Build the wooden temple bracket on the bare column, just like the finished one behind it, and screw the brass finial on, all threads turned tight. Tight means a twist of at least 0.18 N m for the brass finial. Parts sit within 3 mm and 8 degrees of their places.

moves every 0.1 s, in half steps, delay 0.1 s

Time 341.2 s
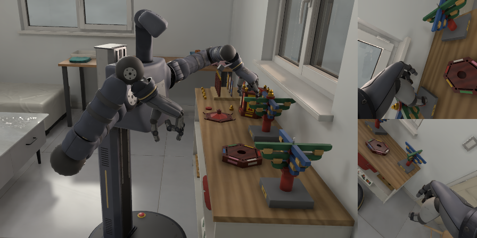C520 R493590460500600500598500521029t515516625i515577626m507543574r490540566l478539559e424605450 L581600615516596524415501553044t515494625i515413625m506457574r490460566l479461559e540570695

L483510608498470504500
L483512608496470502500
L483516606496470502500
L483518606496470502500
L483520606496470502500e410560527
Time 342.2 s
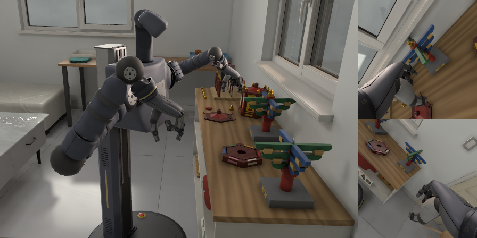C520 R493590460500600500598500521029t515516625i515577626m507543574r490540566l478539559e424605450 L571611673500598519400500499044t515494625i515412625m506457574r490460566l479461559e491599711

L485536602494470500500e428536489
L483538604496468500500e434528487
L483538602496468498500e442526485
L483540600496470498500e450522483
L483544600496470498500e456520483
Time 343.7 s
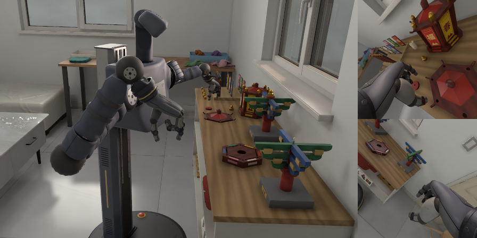C520 R493590460500600500598500521029t515516625i515577626m507543574r490540566l478539559e424605450 L558644747497600502430499429044t515494625i515412625m506457574r490460566l479461559e468613703

hold
L500500498
hold
hold
L500500498
hold
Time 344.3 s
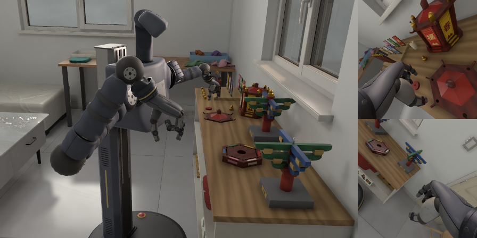C520 R493590460500600500598500521029t515516625i515577626m507543574r490540566l478539559e424605450 L558644746497600503430500429044t515494625i515412625m506457574r490460566l479461559e468613703

hold
hold
L494522540498488498500
L485544582496474496500
L483554594496470496500e526514500
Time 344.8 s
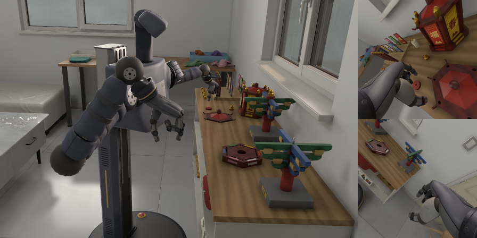C520 R493590460500600500598500521029t515516625i515577626m507543574r490540566l478539559e424605450 L556648755498600501437500422044t515494625i515412625m506457574r490460566l479461559e469614703

L485554586498472496500
L489550566500478496500
L491542546500486498500
L496524524
hold
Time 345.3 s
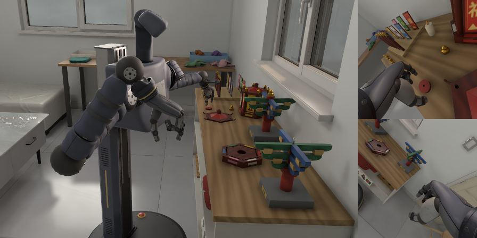C520 R493590460500600500598500521029t515516625i515577626m507543574r490540566l478539559e424605450 L554660770500600499451499413044t515494625i515412625m506457574r490460566l479461559e475616704

hold
hold
hold
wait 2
L500498502
hold
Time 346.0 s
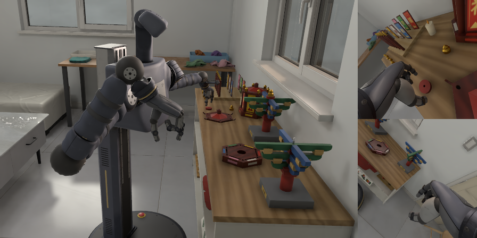C520 R493590460500600500598500521029t515516625i515577626m507543574r490540566l478539559e424605450 L554660770500600500451500413044t515494625i515412625m506457574r490460566l479461559e475616704

hold
hold
L500516502t500497500i500505500
L500530504
L500536502t500497500i500505500
L502534502t500497500i500505500
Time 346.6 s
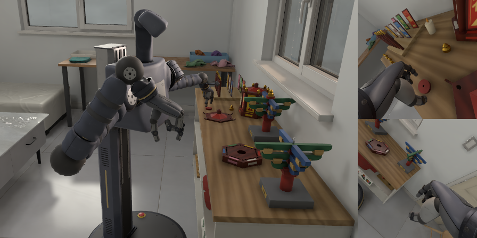C520 R493590460500600500598500521029t515516625i515577626m507543574r490540566l478539559e424605450 L554664771500600500451500413040t515491625i515417625m506457574r490460566l479461559e476617703

L500526502t500497500i500505500
L500516500t500497500i500505500
Lt500497500i500505500
Lt500496500i500505500
L498504500t500496500i500505500
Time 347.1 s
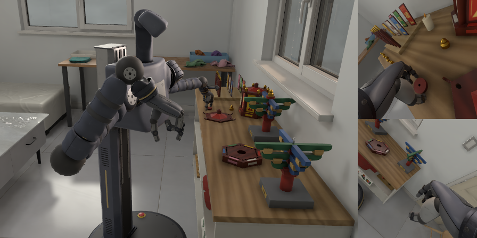C520 R493590460500600500598500521029t515516625i515577626m507543574r490540566l478539559e424605450 L554669771500600500451500413032t515487625i515423625m506457574r490460566l479461559e477619703

Lt500496500i500505500
Lt500496500i500506500
L498500498t500495500i500506500
L498478488500504500500t500495500i500507500
L498450474500510500500t501497499i501504499e478496498
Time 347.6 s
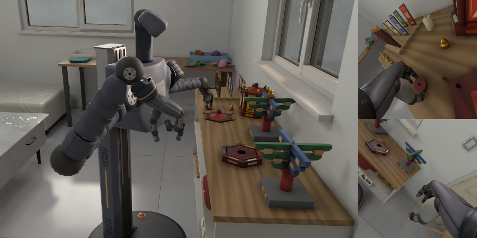C520 R493590460500600500598500521029t515516625i515577626m507543574r490540566l478539559e424605450 L554668771500600500450500413025t515482625i515428626m506457574r490460566l479461559e475618702

L499430450500520500500t501492499i502508498m500500498r500500499l500500499
L497424432500528500500t501488498i502512497m500500497r500500497l501500497
L495426422500532500500t501487498m500500497
L495432416498534500500t501487498m500500497r500500497l501500497
L495436414498534500500m500500497r500500497e464488494
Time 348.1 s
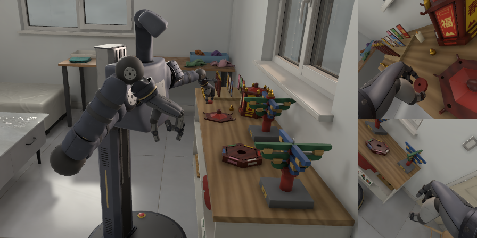C520 R493590460500600500598500521029t515516625i515577626m507543574r490540566l478539559e424605450 L553650754501600501432501427024t515482624i515429625m507457571r490460563l479461557e464615701

L495436412498534502500i501512498m500500497l500500498e470490494
L495438410498534502500m500500497r500500497l500500498e476488496
L497440410498534500500e478488496
L497442408498534500500m500500497r500499497l500499498e484488498
L499446406498534500500e494486502
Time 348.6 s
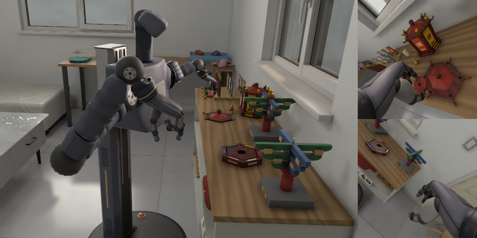C520 R493590460500600500598500521029t515516625i515577626m507543574r490540566l478539559e424604450 L552633730500600501413501452024t515482624i515429626m507457567r490460559l479461554e457612700

L503450404498534500500e498490504
L505454402498534500500m500499498r499499499l500499499e506492506
L509458400498534500500e516490510
L513460398498534500500e524490514
L515464398498534500500m500499499r500499499l500499499e532486518
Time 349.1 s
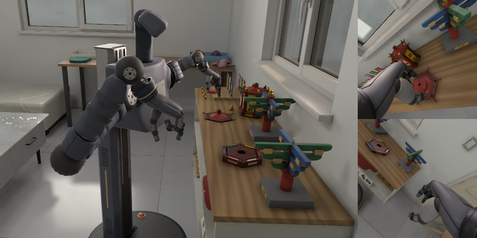C520 R493590460500600500598500521029t515516625i515577626m507543574r490540566l478539559e424605450 L553620703500600500402500481024t515482624i515429626m507456563r490458557l478459552e459609702

L515468398498532500500e538482520
L517470396500532500500e548484523
L519472396500534500500e562482523
L521476398498534502500e566478525
L523478398498532502500e572472525
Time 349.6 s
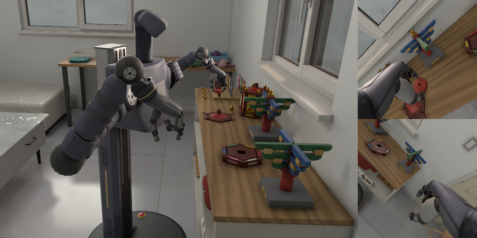C520 R493590460500600500598500521029t515516625i515577626m507543574r490540566l478539559e424605450 L557611675500600501401500513025t515482624i515429626m507455563r490458556l478458551e473604708

L523480396498532500500e582468519
L523482396498534500500e586464515
L525484396498534500500e594462509
L527486396500532500500
L527486396500532498500
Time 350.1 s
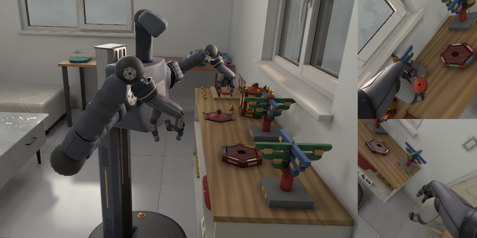C520 R493590460500600500598500521029t515516625i515577626m507543574r490540566l478539559e424605450 L564606647500600500410500543025t515482624i515429626m507455563r490458556l478458551e499593711

L527488396498534500500
L529490398498534500500
L531490398498532498500
L529492398498532498500
L531492398498532500500
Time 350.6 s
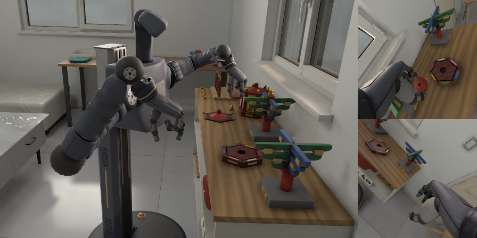C520 R493590460500600500598500521029t515516625i515577626m507543574r490540566l478539559e424605450 L572604618500600500428500569025t515482624i515429626m507455562r490458556l478458551e527578704

L531494398500532500500
L531494396500532500500e587458433
L533494396498532498500e579462427
L531494404498530498500e567470431
L519498442498518500500
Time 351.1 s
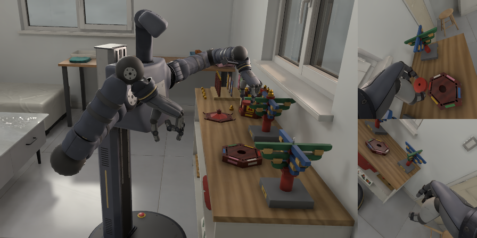C520 R493590460500600500598500521029t515516625i515577626m507543574r490540566l478539559e424605450 L580602590500600501452499588025t515482624i515429626m507455562r490458556l478458551e550568685

hold
L500498504498500498500
hold
L502498494500502500500
L515498454500506500500
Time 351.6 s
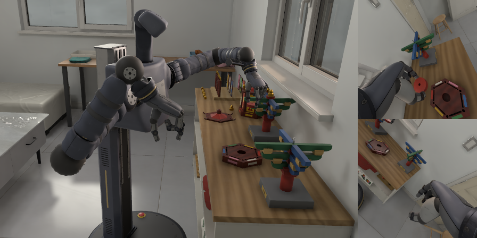C520 R493589460500600500598500521029t515516625i515577626m507543574r490540566l478539559e424605450 L582602585500600500457500590025t515482624i515429626m507455562r490458556l478458551e552567683

L527498416500512500500
L531498398
L531496394
L531496396e539480404
L531496398e531480402
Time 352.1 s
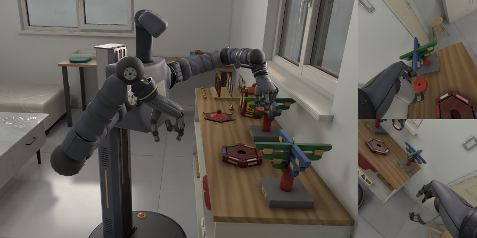C520 R493590460500600500598500521029t515516625i515577626m507543574r490540566l478539559e424605450 L589601561499600500462499593025t515482624i515429626m507455562r490458556l478458551e565563659

L533498398e525488402
L533500398e521494394
L533500396e513498394
L533502398e507502392
L531504402e499506396
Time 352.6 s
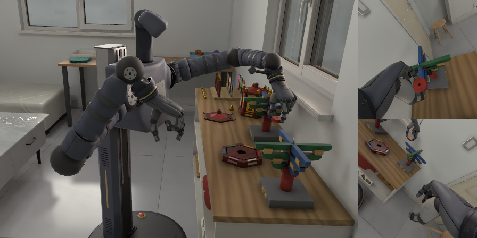C520 R493590460500600500598500521029t515516625i515577626m507543574r490540566l478539559e424605450 L598601533499600500462499593025t515482624i515429626m507455562r490458556l478458551e570561629

L529506408
L525512424
L519514444
L510510472
hold
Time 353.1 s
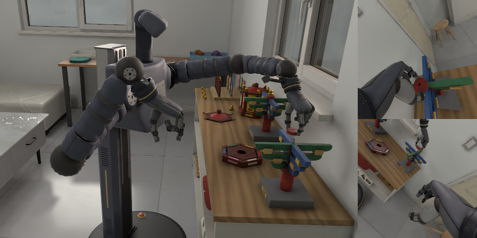C520 R493590459500600500598500521029t515516625i515577626m507543574r490540566l478539559e424605450 L604604512499600500462499593025t515482624i515429626m507455562r490458556l478458551e568564609

hold
hold
L502500500
hold
hold
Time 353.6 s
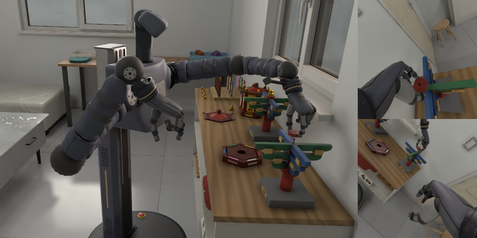C520 R493590460500600500598500521029t515516625i515577626m507543574r490540566l478539559e424605450 L605604512500600500462500592025t515482624i515429626m507455562r490458556l478458551e568565609

hold
L502506500
L504512498498500500500
L504512498
L502510500
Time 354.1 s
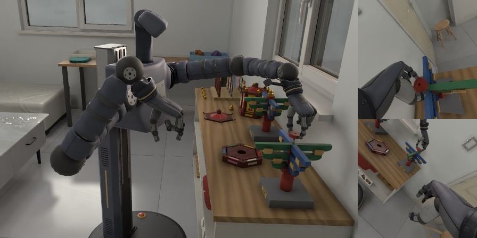C520 R493590460500600500598500521029t515516625i515577626m507543574r490540566l478539559e424605450 L605606512500600499462501592025t515482624i515429626m507455562r490458556l478458551e568566609

L500510500
L498512500
hold
hold
L500508500
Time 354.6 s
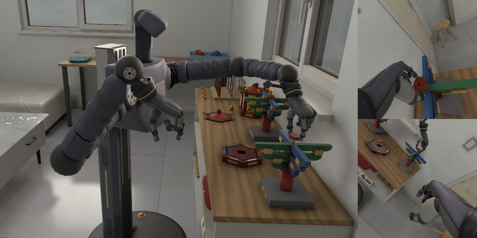C520 R493590460500600500598500521029t515516625i515577626m507543574r490540566l478539559e424605450 L605607512500600499462501592025t515481624i515429626m507455562r490458556l478458551e568567609

hold
hold
L500502500
L500496500
L500492500
L500488502
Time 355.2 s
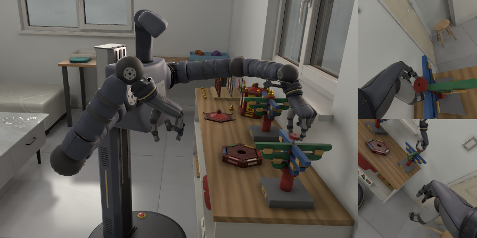C520 R493590460500600500598500521029t515516625i515577626m507543574r490540566l478539559e424605450 L605607512500600499462501592025t515481624i515429626m507455562r490458556l478458551e568566609

L498490502
hold
L500500500
hold
hold
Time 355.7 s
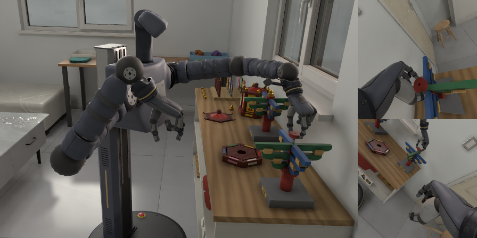C520 R493590460500600500598500521029t515516625i515577626m507543574r490540566l478539559e424605450 L605605512500600499462501592025t515481624i515429626m507455562r490458556l478458551e568566609

hold
L500506502498500498500
L500512502
L500514502498500498500
L500512500
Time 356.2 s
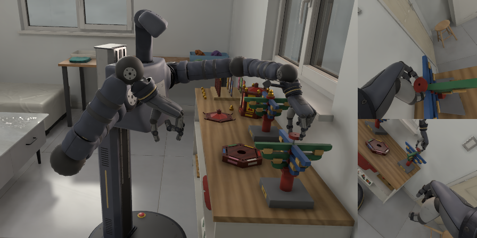C520 R493590460500600500598500521029t515516625i515577626m507543574r490540566l478539559e424605450 L605607512501600498462503592025t515481624i515429626m507455562r490458556l478458551e569567610

L500508500
hold
hold
hold
hold
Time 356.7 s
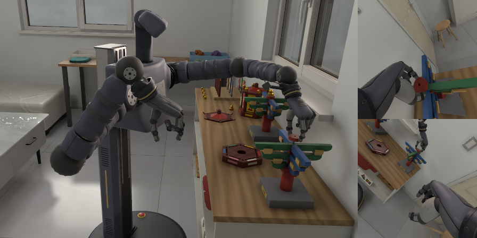C520 R493590460500600500598500521029t515516625i515577626m507543574r490540566l478539559e424605450 L605608512501600498462503592025t515482625i515429626m507455562r490458556l478458551e569567610

L500506500502500498500e498492500
L498512500502500496500
L498512500502500496500
L500514500
L500514500
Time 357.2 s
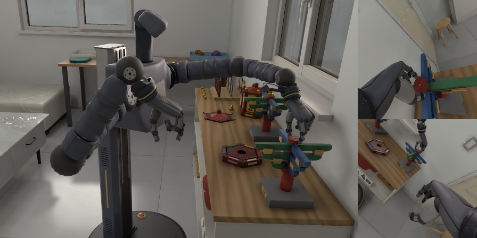C520 R493590460500600500598500521029t515516625i515577626m507543574r490540566l478539559e424605450 L605611512504600499462502593025t515482625i515429626m507455562r490458556l478458551e569567610

L500514500
hold
hold
hold
hold
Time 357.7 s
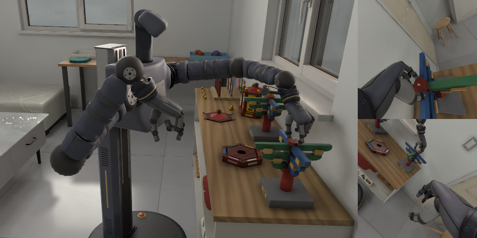C520 R493590460500600500598500521029t515516625i515577626m507543574r490540566l478539559e424605450 L605613512504600499462502593025t515482625i515429626m507455562r490458556l478458551e569568610

hold
L500502500t501494499i501506499
Lt500501500i500501500
Lt500501500i500498500
Lt500503500i500497500
Lt500504500i500496500
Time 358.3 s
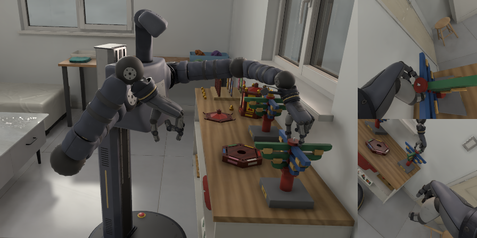C520 R493590460500600500598500521029t515516625i515577626m507543574r490540566l478539559e424605450 L605613512504600499462502593028t515483624i515427626m507455562r490458556l478458551e569568610

L500496504t500508500i500491500m500501503r500501502l500501501
L498472512500498500500t500510500i500491500m500501506r500503503l500500503
L496452522498494500500t500506500r500501506l500501504
L496462518t500499500m500500506r500501504l501503504
Lm500500505r500500503l501502505
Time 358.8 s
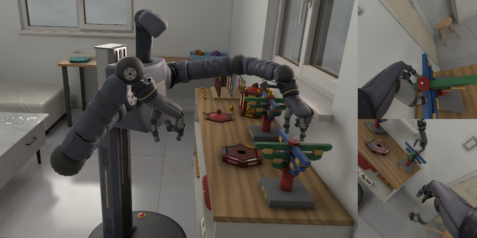C520 R493590460500600500598500521029t515516625i515577626m507543574r490540566l478539559e424605450 L604606515504600499460503591041t515492624i515417626m507456569r490460561l478460555e569564614

Lm500501505r500500502
Lr500500502
Lr500500502l500500502
Lr500500502
Lt500501500i500499500m500500501
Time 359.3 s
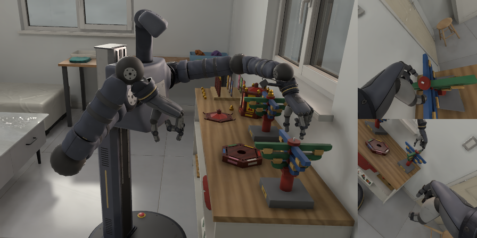C520 R493590460500600500598500521029t515516625i515577626m507543574r490540566l478539559e424605450 L604606515504600499460503591038t515489624i515417626m507457574r490460565l478461560e569564614

Lt500505501i502493501m499499512
Lt500513500i505486500m498490532
Lt500519499i506484499m499462546
Lt500517498i506486498m501441536r500500501
Li504491498m502456516
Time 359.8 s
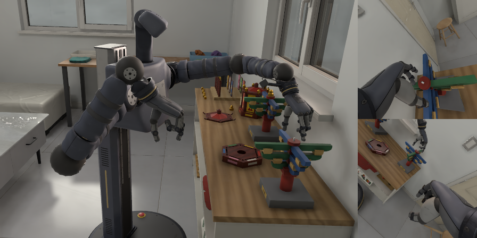C520 R493590460500600500598500521029t515516625i515577626m507543574r490540566l478539559e424605450 L604606515504600499460503591084t515509624i521398625m505421624r490460566l478461560e569564614

Lm501475501
Lm500489500
Lm500493500
L496490522500496500500t500492501i500508500m500512500
L487472560500488500500t500489501i500511500m500511499e501466566
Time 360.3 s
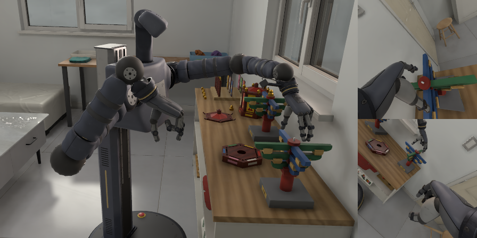C520 R493590459500600500598500521029t515516625i515577626m507543574r490540566l478539559e424605450 L604605517504600499459502591096t515510624i523398626m506398626r490460566l478461560e569564616

L481464592500482500500t500485501i500511500m500511500
L477472606500480500500t500487500i500511500m500512500
L475486608502478502500t500487500i500512500m500512500
L477496606502478502500t500498500i500501500m501500500
L477500606502480502500t500493500i500502500m500501500r500500499l501500499
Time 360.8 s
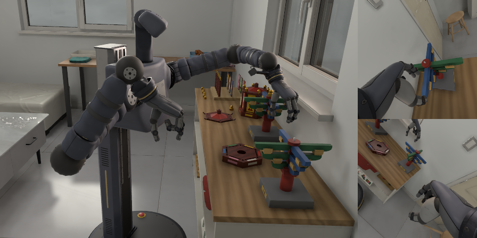C520 R493590460500600500598500521029t515516625i515577626m507543574r490540566l478539559e424605450 L598599544504600499442503581060t515491624i523416625m506415625r490460566l478461560e567556643

L477502608502480502500t500497500i500504500m500504500r500499500l501500500e475498598
L477504608500480500500t500496500i500504500m500505500r500499500e469500594
L475508608500480500500t500500499i501500500m500501500r500500501e463506594
L477512608502480502500t500495500i500501500m500502500r500500499l500500499
L477512606502480502500t500499500i500502500r500501500l500500499
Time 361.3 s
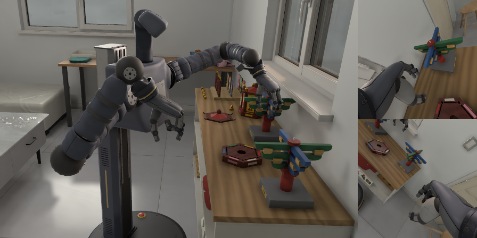C520 R493590460500600500598500521029t515516625i515577626m507543574r490540566l478539559e424605450 L591601573504600500428503569054t515487624i524418626m506418625r490460566l479461560e558558670

L477512606502480502500t500497500i500503500m500503500r500500499
L477514606502480502500t500501500i500501500m500501500r500500501
L477516606500480502500l500500501
L477516604500480502500t500502500
L477516604502480500500
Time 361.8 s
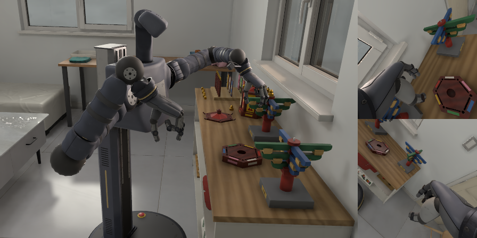C520 R493590460500600500598500521029t515516625i515577626m507543574r490540566l478539559e424605450 L585605602502600500416502554051t515486624i524420626m506420625r490460566l479461560e542569693

L477518606502480500500
L477520606502480502500
L477520604500480502500
L479518604500478500500
L479520604502478500500e406562529
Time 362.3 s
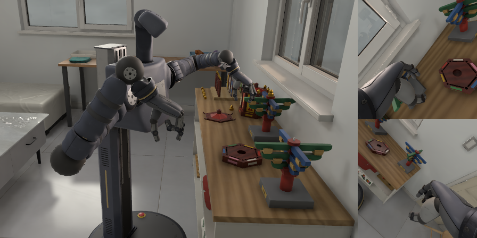C520 R493590460500600500598500521029t515516625i515577626m507543574r490540566l478539559e424605450 L578610631502600500407502536051t515487624i524420626m506420625r490460567l479461560e517584708

L479520604502480502500e408566519
L479520604500480502500e406562511
L479522606500480502500e406554503
L479520604502480500500e410548497
L481520604502480500500e420540491
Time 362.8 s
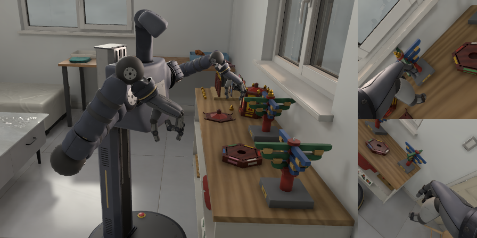C520 R493590460500600500598500521029t515516625i515577626m507543574r490540566l478539559e424605450 L573616660502600501402502517051t515487624i524420626m506420625r490460567l479461560e491601710

L483522606500480502500e428534487
L485522606500480500500e438530483
L485522604500480500500e446524483
L485522604502480500500e452518485
L487524606502478500500e460512488
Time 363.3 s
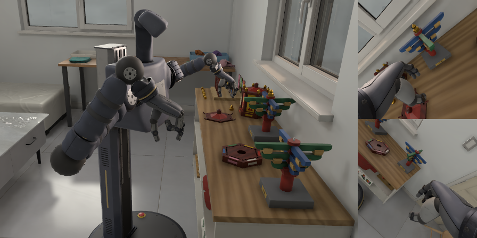C520 R493590460500600500598500521029t515516625i515577626m507543574r490540566l478539559e424605450 L568622689501600501400501498051t515487624i524420626m506420625r490460567l479461560e474609706

L489524606500478500500e470508490
L491524604500480500500e480506492
L495526604500480500500e488506494
L497526606502480500500e498502498
L499528606502480500500e504502500
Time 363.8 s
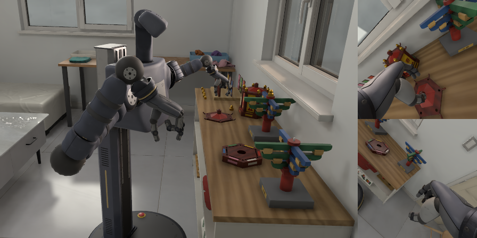C520 R493590460500600500598500521029t515516625i515577626m507543574r490540566l478539559e424605450 L566629718500600500402501479051t515487624i524420626m506420625r490460567l479461560e469611704

L503528604500478500500e514500504
L511530602500478500500e524496508
L519532600502480500500e534494510
L531534594502480500500e548492513
L547538587502480500500e562486515
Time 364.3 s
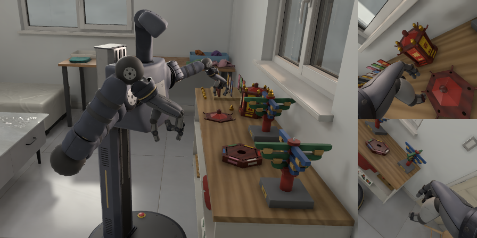C520 R493590460500600500598500521029t515516625i515577626m507543574r490540566l478539559e424605450 L569638746500600500408500460051t515487624i524420626m506420625r490460567l479461560e476610707

L563542577500480500500e576484513
L573544569500478498500
L575546561502478498500
L573550555502480500500
L561550545502484498500
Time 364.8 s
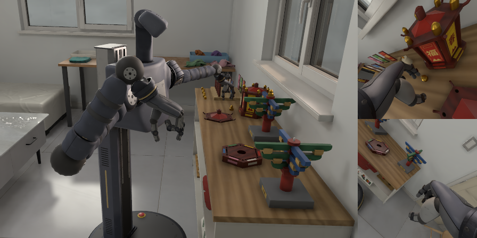C520 R493590460500600500598500521029t515516625i515577626m507543574r490540566l478539559e424605450 L587651765499600499418499443051t515487624i524420626m506420625r490460567l479461560e500603709

L544546533502488498500
L524534520
L512512508502498498500
hold
hold
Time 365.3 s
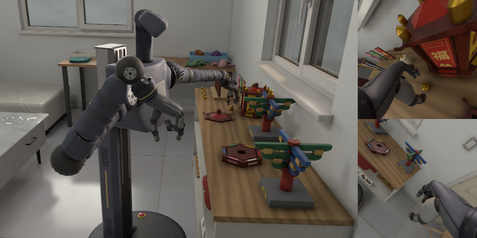C520 R493590460500600500598500521029t515516625i515577626m507543574r490540566l478539559e424605450 L593658770500600500421500439051t515487624i524420626m506420625r490460567l479461560e511601708

hold
hold
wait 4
L502518500t500495500i500505500m500505500
L502534500
L502540500t500495500i500505500m500505500
